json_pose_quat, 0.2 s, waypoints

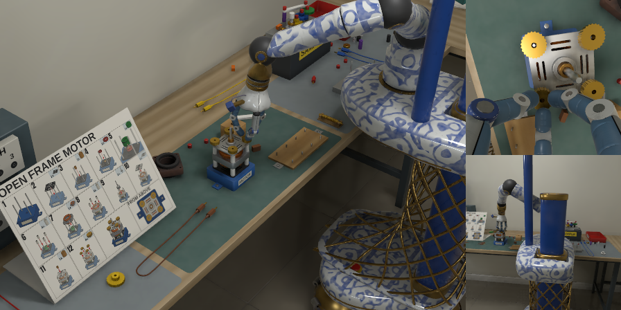R 290 475 148, 10 12 -99, 79 -61 1, 12, tips 0 -14 146, 12 7 147, -11 6 147. Base. Camera -621 1702 1257, 49 -62 -61, -79 -62 0
{"arm": {"position": [0.290, 0.475, 0.148], "rotation": [0.030, -0.894, -0.442, -0.072], "gripper": 0.012, "thumb": [0.000, -0.014, 0.146], "index": [0.012, 0.007, 0.147], "middle": [-0.011, 0.006, 0.147]}, "base": [0.000, 0.000, 0.000]}

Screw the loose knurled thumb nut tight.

{"arm": {"position": [0.289, 0.475, 0.151], "rotation": [0.015, -0.789, -0.610, -0.075], "gripper": 0.023, "middle": [-0.027, 0.010, 0.152]}}
